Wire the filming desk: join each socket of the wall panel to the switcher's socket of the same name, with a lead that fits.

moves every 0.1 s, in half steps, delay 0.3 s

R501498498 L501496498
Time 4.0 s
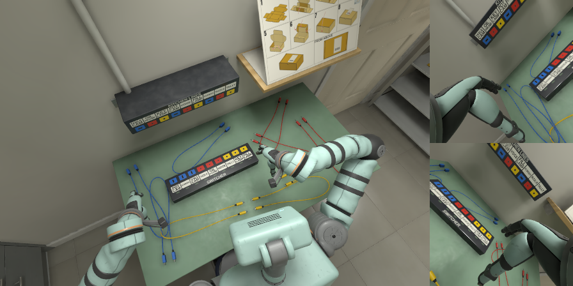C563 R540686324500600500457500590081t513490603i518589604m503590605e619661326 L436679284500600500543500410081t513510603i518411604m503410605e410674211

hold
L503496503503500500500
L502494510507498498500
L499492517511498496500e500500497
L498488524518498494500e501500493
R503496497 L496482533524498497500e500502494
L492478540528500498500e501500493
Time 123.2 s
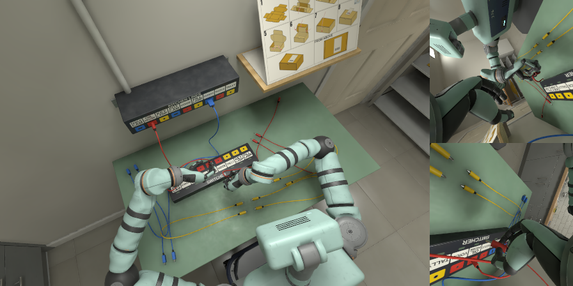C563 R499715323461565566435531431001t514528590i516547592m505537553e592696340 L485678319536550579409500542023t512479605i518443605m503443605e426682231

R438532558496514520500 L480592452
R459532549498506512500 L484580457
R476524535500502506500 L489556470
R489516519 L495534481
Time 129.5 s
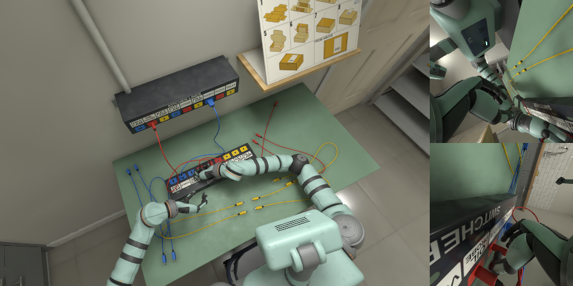C563 R476736339457560568416502445016t514519591i514558591m505536563e584720336 L477710302536550579409500542023t512479605i518443605m503443605e424687209

R521442447
R511432459t500504500
R505442473
R503458484
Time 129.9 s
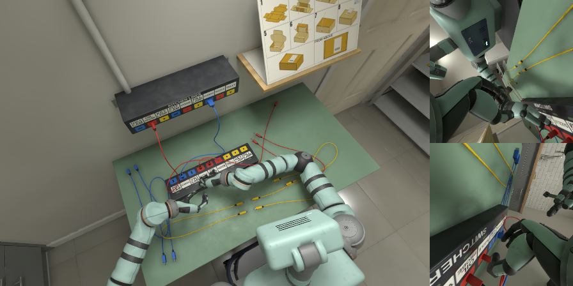C563 R483727327457560568416502445015t514519591i514558591m505536563e586715338 L477710302536550579409500542023t512479605i518443605m503443605e424687209

R502478494
R501492498
hold
hold
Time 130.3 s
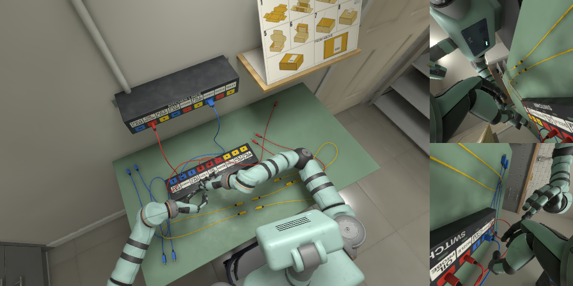C563 R483718323457560568416502445013t515521591i514558591m505536563e583709338 L477710302536550579409500542023t512479605i518443605m503443605e424687209

B500499500
B500492500
B500480500
B500467500
B500456500
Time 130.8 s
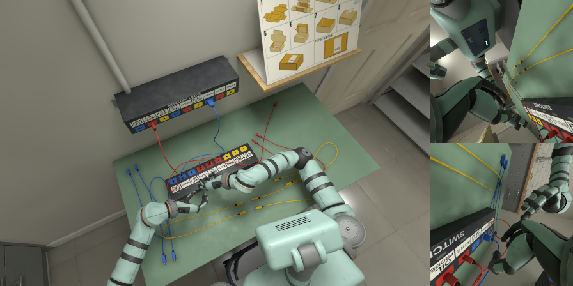C563 R483718324457560568416502445013t515521591i514558591m505536563e585709338 L477710303536550579409500542023t512479605i518443605m503443605e425687210

B500448500
B500442500
B501439500
B501440500
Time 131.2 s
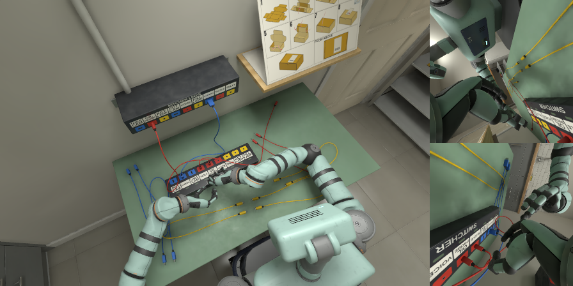C563 R498718331457560568416502445013t515521591i514558591m505536563e602709346 L492710310536550579409500542023t512479605i518443605m503443605e442688218

B500444500
B500449500
B500458500
B500469500
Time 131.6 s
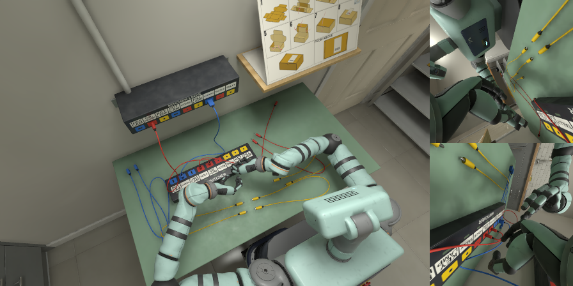C563 R522718343457560568416502445013t515521591i514558591m505536563e625709358 L517710321536550578409500542023t512479605i518443605m503443605e466687229

B500481499
hold
hold
hold
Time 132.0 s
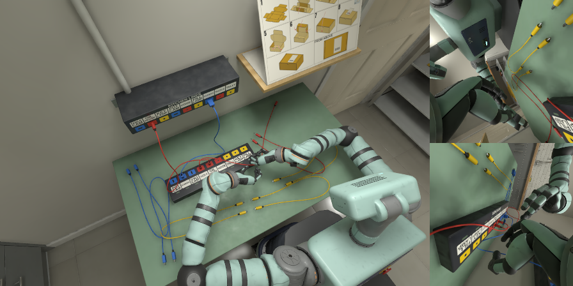C563 R538718350457560568416502445013t515521591i514558591m505536563e638709364 L533710329536550578409500542023t512479605i518443605m503443605e479687235

hold
R507496501
hold
hold
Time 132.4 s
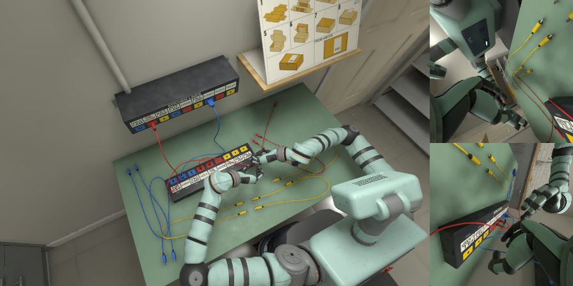C563 R537718350457560568416502445013t515521591i514558591m505536563e638709364 L532711329537550579409500542023t512479605i518443605m503443605e479687235

hold
hold
hold
R504498501505496497500 L498488493
